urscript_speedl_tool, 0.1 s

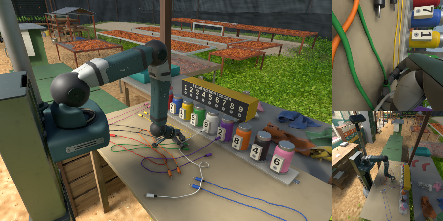R 110 678 908, 68 73 -10, 16 -1 99, 0, tips 18 35 107, 18 59 109, 5 40 64. Base. Camera 1540, 0 46 89, 100 0 0

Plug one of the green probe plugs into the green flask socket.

speedl(in_tool([0.000, 0.000, 0.000, 0.00, 0.00, 0.00]), a=5)
rq_move(255)
set_thumb([0.000, 0.000, 0.000])
set_index([0.000, 0.000, 0.000])
set_middle([0.000, 0.000, 0.000])
set_base([0.000, 0.000, 0.00])
